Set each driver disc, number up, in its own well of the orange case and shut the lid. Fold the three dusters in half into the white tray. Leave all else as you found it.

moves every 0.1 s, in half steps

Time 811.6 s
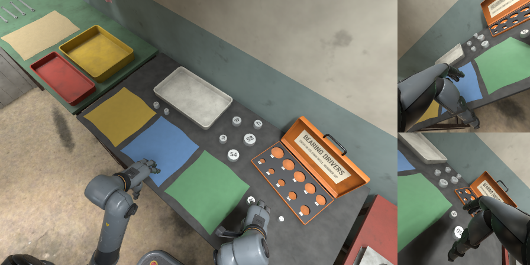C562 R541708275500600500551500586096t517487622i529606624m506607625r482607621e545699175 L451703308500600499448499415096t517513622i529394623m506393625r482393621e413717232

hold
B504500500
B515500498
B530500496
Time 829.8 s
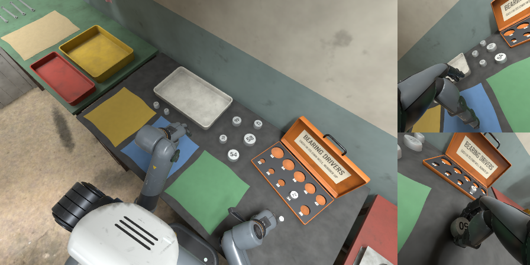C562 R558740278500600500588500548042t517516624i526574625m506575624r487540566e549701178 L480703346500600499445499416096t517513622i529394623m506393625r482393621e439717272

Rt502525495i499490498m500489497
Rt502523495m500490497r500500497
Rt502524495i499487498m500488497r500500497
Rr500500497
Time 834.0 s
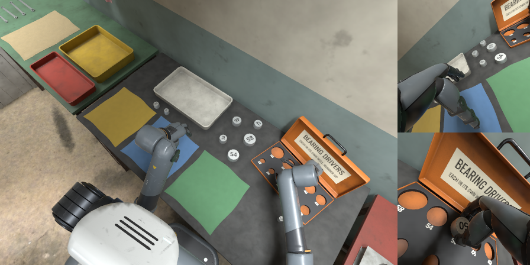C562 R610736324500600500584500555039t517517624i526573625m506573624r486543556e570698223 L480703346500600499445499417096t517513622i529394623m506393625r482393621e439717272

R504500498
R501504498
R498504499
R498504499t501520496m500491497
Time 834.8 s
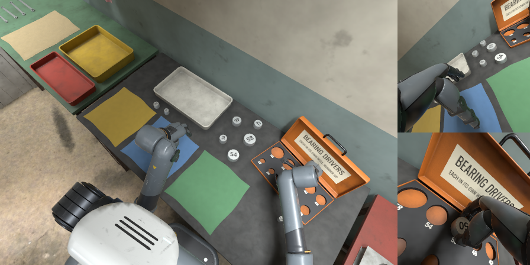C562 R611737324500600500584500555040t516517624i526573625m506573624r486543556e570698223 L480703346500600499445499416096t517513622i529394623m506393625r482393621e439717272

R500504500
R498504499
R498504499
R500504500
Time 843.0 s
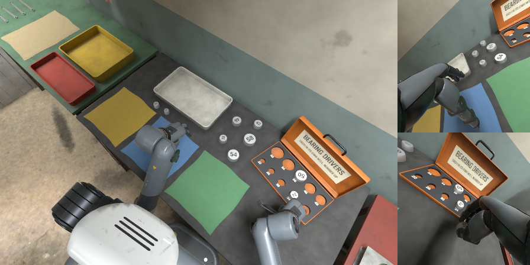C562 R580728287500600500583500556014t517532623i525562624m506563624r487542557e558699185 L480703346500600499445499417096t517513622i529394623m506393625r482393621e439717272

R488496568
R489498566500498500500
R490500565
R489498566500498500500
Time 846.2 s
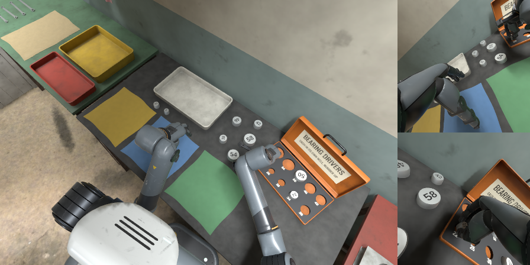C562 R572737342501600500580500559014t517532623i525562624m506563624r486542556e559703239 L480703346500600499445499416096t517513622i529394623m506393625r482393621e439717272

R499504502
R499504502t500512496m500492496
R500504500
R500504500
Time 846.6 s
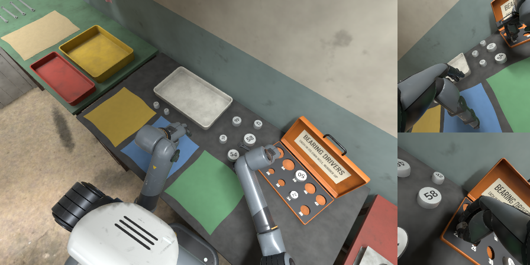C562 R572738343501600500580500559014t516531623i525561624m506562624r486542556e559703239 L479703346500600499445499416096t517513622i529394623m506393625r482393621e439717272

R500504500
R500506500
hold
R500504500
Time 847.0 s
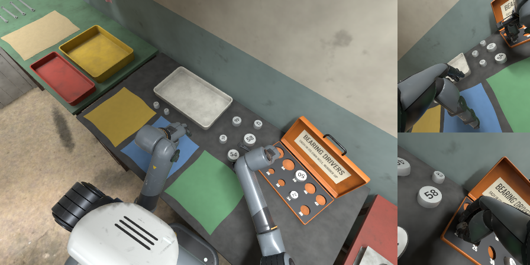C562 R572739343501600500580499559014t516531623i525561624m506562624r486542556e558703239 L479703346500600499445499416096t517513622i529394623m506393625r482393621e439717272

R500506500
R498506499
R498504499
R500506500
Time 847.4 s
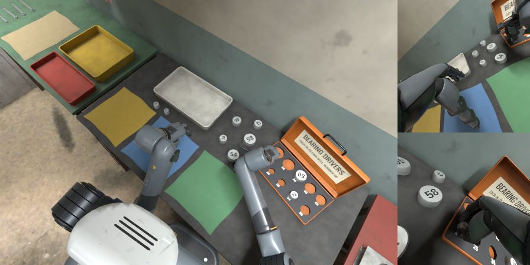C562 R572739343501600500580499559014t516532623i525561624m506562624r486542556e558703239 L479703346500600499445499417096t517513622i529394623m506393625r482393621e439717272

R500500500
hold
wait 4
Rt501508498i500497499m500496498
Rt500501500i500499500m500499500
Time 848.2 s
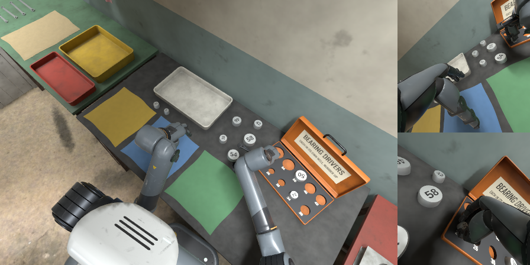C562 R572739343500600500580500559014t516531623i525561624m506562624r486542556e558703239 L479703346500600499445499416096t517513622i529394623m506393625r482393621e439717272

Rt500499500i500501500m500501500
Rt500498500i500501500m500501500
Rt500498500i500502500m500502500
Rt500497500i500503500m500502500
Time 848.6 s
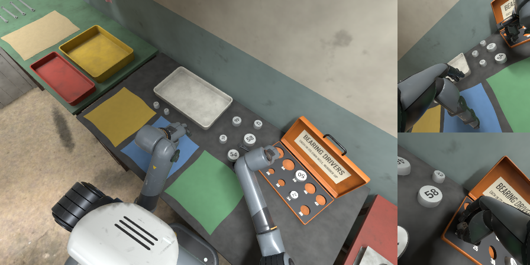C562 R572739343500600500580500559018t516530623i525563624m506564624r486542556e558703239 L479703346500600499445499417096t517513622i529394623m506393625r482393621e439717272

Rt500497500i500503500m500503500
Rt500497500m500502500
Rm500501500
Rt500498500
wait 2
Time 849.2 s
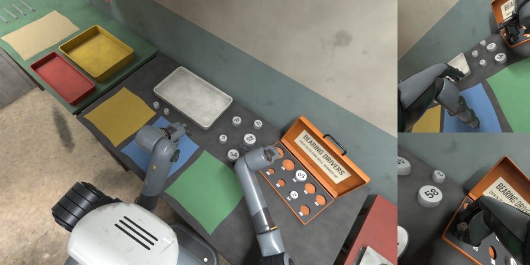C562 R572739343501600500580500559023t516527622i525566624m506567624r486542556e558703239 L479703346500600499445499416096t517513622i529394623m506393625r482393621e439717272

R500494500
R500486500
R501472498i500501500m500501500r500499503
R498460499t501497501i500505500m500504500r500499505
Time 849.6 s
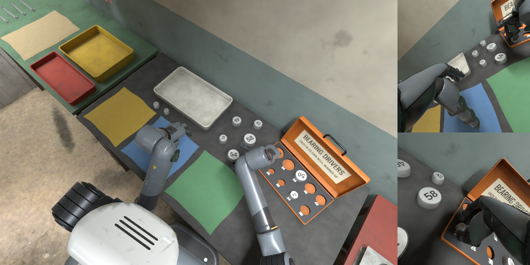C562 R572736342500600500581500559024t516526623i525566624m506567624r487542557e559703239 L480703346500600499445499417096t517513622i529394623m506393625r482393621e439717272

R480454503500496500500t501496501r500500506
R461456506500492500500m500504500r500499506
R443474511500488500500t500492500i501507500m500507500r500499505
R431490514500484500500t500497500i500503500m500503500r500499504
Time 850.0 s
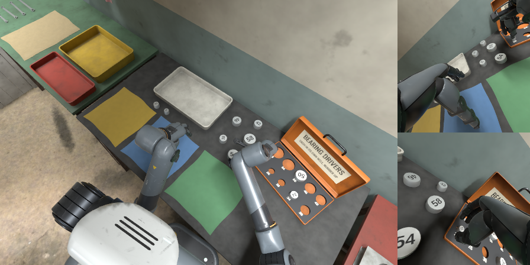C562 R565728344500600501577499564034t517522623i526572624m506572624r487541564e558702242 L480703346500600499445499417096t517513622i529394623m506393625r482393621e439717272

R429498513499484502500t500493500i501507500m500507500
R428498514499484502500t500498500i500502500m500502500e487500518
R428500514500484500500t500493500i501507500m500507500e487498518
R429504513500486500500t500498500i500502500m500501500e484502515
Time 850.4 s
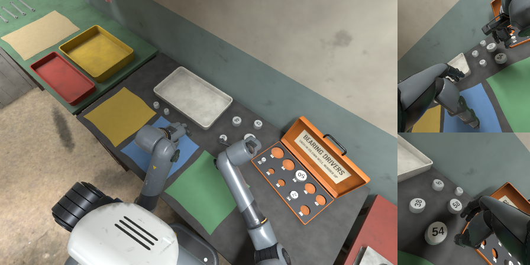C562 R549728347500600500569500573045t517516623i526577624m506578624r487541566e554703245 L480703346500600499445499416096t517513622i529394623m506393625r482393621e439717272

R440520511500488500500t500493500i501507500m500506500
R454538509500490500500t500490500i501510500m500510500
R476546505t500489500i501511500m500511500
R494544501
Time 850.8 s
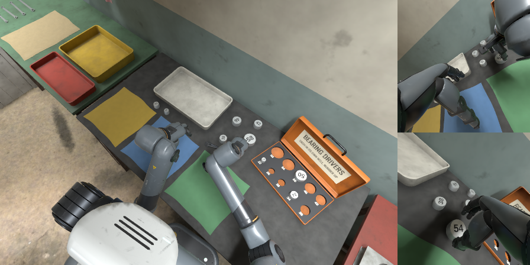C562 R539735349500600500564500577065t517506624i527588624m506588624r487541566e551704247 L479703346500600499445499416096t517513622i529394623m506393625r482393621e439717272

R500532500
R500520500
hold
hold
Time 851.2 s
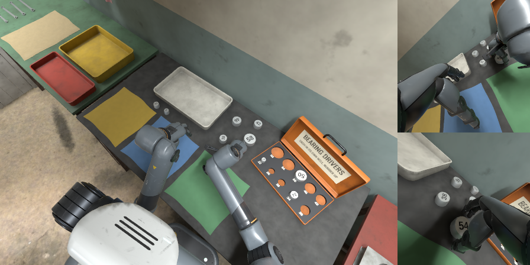C562 R539740349500600500564500577072t517503623i528591624m506591624r487541566e550705245 L479703346500600499445499417096t517513622i529394623m506393625r482393621e439717272

hold
R501500498t500507500i499493500m500494500
Rt500512500i499487500m500489500
Rt500513500i499487500m500488500
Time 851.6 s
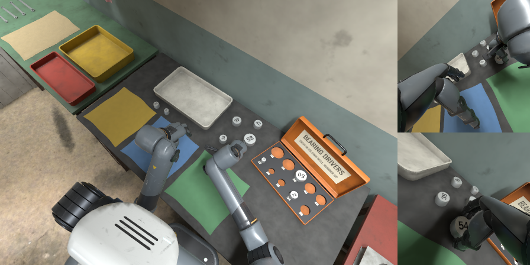C562 R539740349500600500564500577056t517510624i527582624m506584624r487541566e550705245 L480703346500600499445499417096t517513622i529394623m506393625r482393621e439717272

Rt500512500i499489500m500488500
Rt500503500i500495500m500495500
Rt500498500i500501500m500500501
Rt501506499i500497500m500497499r500500499
Rt501517497i499493499m500493498r500500497
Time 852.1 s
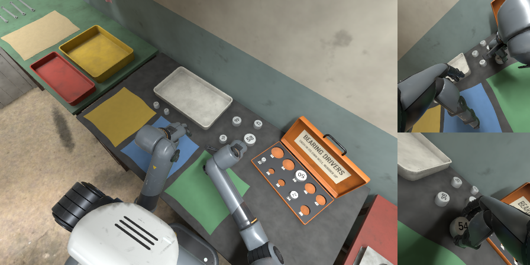C562 R539740349500600500564500577046t517515623i526577625m506578625r487541566e550705245 L479703346500600499445499416096t517513622i529394623m506393625r482393621e439717272

Rt502523496i499488499m500489497
Ri499489498r500500497
Rt502523496i499487498m500487497r500500497
Rm500487497
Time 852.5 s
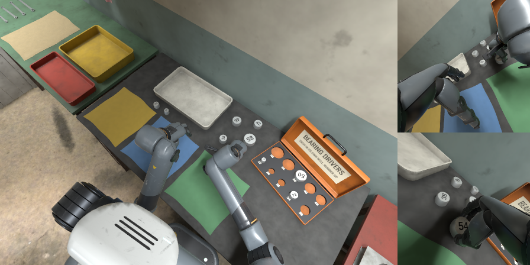C562 R539740349500600500564500577043t516517623i526576625m506577624r487541562e550705245 L479703346500600499445499416096t517513622i529394623m506393625r482393621e439717272

Rt502523495i499487498r500500497
Rr500500497
hold
R500498500i499488498m500488497r500501497
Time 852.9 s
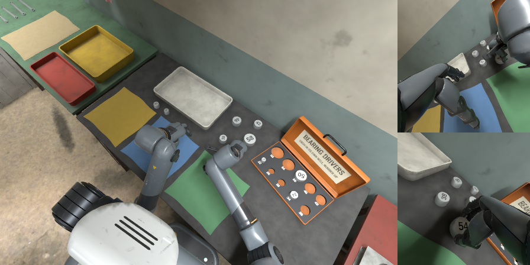C562 R539740349500600500564500577043t516517623i526576625m506577625r487541559e550705245 L479703346500600499445499416096t517513622i529394623m506393625r482393621e439717272

R500492500t502522496
R500480500
R500468500
R507458497t502521496i499489498m500489497r500501499
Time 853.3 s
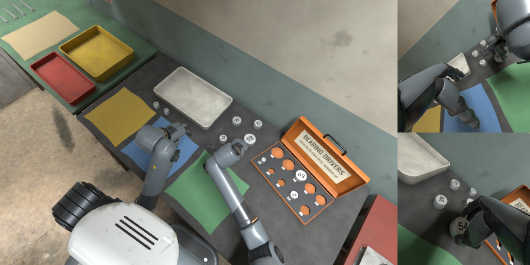C562 R539735349500600500564500577043t516516624i526575625m506576625r487542557e550704246 L480703346500600499445499416096t517513622i529394623m506393625r482393621e439717272

R519450494t502520496i499490498m500490497
R537458493500504500500
R555478493500506500500t502519496e524490490
R564494490499508502500m500490498e526492484
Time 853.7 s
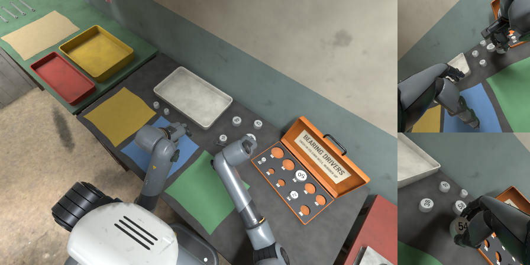C562 R549728348500600500566500575043t516516623i526575625m506576625r486543556e554703245 L479703346500600499445499416096t517513622i529394623m506393625r482393621e439717272

R565498488500508500500t502520496e523494482
R565500488500508500500t502522496i499489498e520496482
R565500488500508500500m500489497e522494484
R565500488500508500500
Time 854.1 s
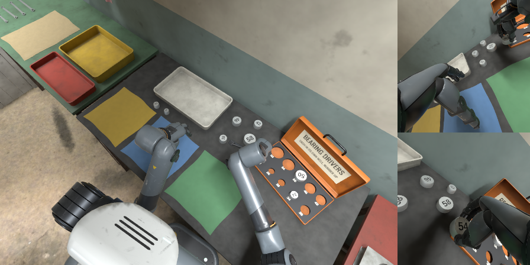C562 R563728345499600500570500571043t516516623i526575625m506576625r486543556e559702241 L479703346500600499445499417096t517513622i529394623m506393625r482393621e439717272

R564500490500508500500
R567500489500508500500
R565498488500506500500
R565498488500506497500
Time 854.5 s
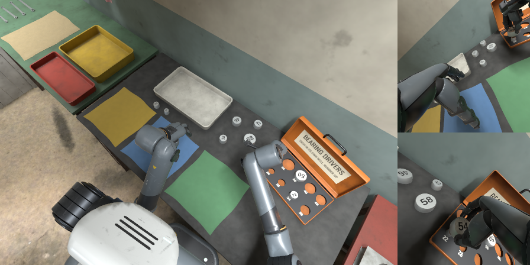C562 R578728342499600500574500567043t516516623i526575625m506576625r486543556e563700238 L480703346500600499445499417096t517513622i529394623m506393625r482393621e439717272

R564500490501508498500
R564500490500508500500
R564498490500508500500
R564500490500508500500
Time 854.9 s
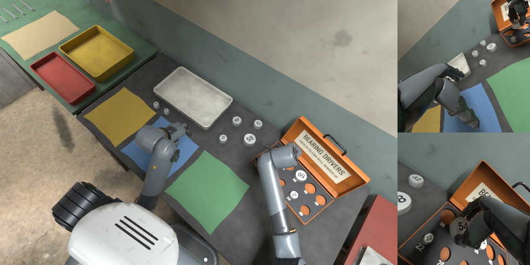C562 R592728340500600500578500563043t516516623i526575625m506576625r486543556e566698237 L480703346500600499445499416096t517513622i529394623m506393625r482393621e439717272

R563506488500508500500
R550516492
R528528496e507496493
R510528497
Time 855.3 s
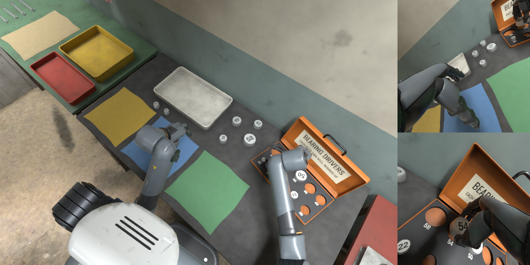C562 R601733338500600500580500560043t516516623i526575625m506576625r486543556e568697235 L480703346500600499445499417096t517513622i529394623m506393625r482393621e439717272

R501520498
R498512499
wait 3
R500498500
hold
R501500498
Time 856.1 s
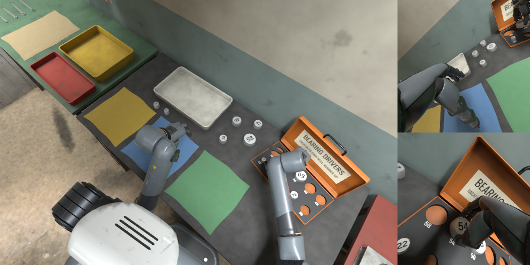C562 R601735338500600500580500560043t516516623i526575625m506576625r486543556e567698235 L480703346500600499445499416096t517513622i529394623m506393625r482393621e439717272

R501502498
R501504498
R500504500
R500504500
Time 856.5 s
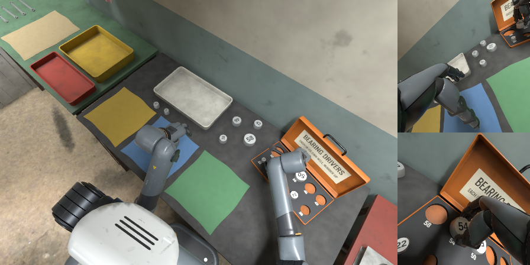C562 R601736338500600500580500560043t516516623i526575625m506576625r486543556e567698235 L480703346500600499445499417096t517513622i529394623m506393625r482393621e439717272

R500502500
R500504500
R500504500
R498504499
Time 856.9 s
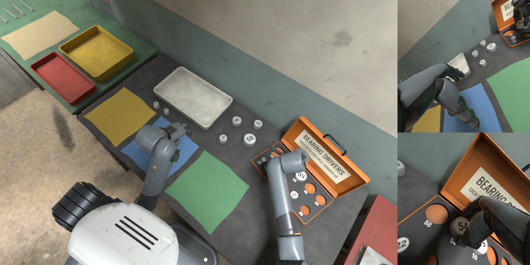C562 R601737338500600500580500560043t516516623i526575625m506576625r486543556e567698235 L480703346500600499445499416096t517513622i529394623m506393625r482393621e439717272

R498504499
R500504500
R500502500
R500502500
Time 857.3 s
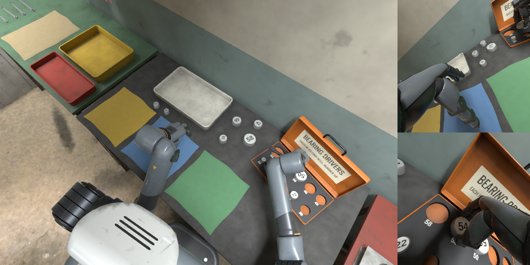C562 R601738338500600500580500560043t516516623i526575625m506576625r486543556e567698235 L480703346500600499445499416096t517513622i529394623m506393625r482393621e439717272

R500504500
R500506500t502521496i499490498m500490498
R500500500
hold
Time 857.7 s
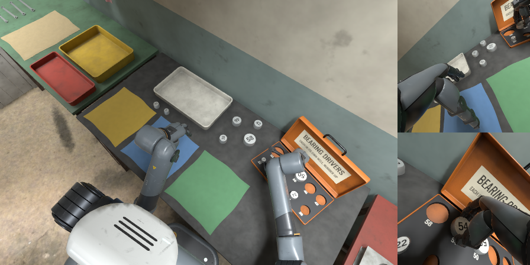C562 R601738338500600500580500560043t516516623i526575625m506576625r486543556e567698235 L479703346500600499445499417096t517513622i529394623m506393625r482393621e439717272

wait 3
R500500500
Rt502520496
Rt501510499i500495499m500495499
Rt500499500i500501500m500500501
Rm500501500
Rt500499500i500502500m500502500
Rt500498500i500502500m500502499
Rt500497500i500503500m500503500
Rt500495500i500505500m500505500r500499504
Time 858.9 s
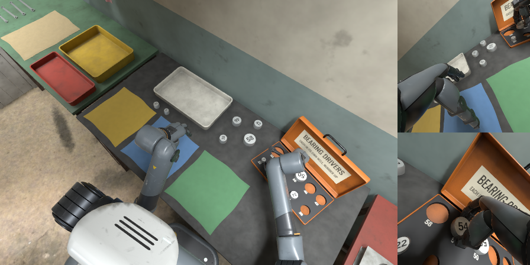C562 R601738338500600500580500560049t516513624i526578625m506579625r486543556e567698235 L479703346500600499445499416096t517513622i529394623m506393625r482393621e439717272

Rt500497500m500504500r500498506
Rt500499500r500497507
Rr500499506
Rr500500505
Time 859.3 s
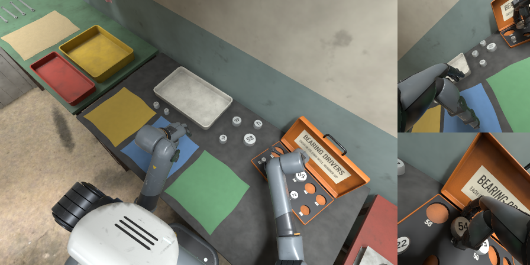C562 R601738338500600500580500560056t516510624i527582625m506583625r487540563e567698235 L480703346500600499445499417096t517513622i529394623m506393625r482393621e439717272

hold
hold
R500494500
R498486499
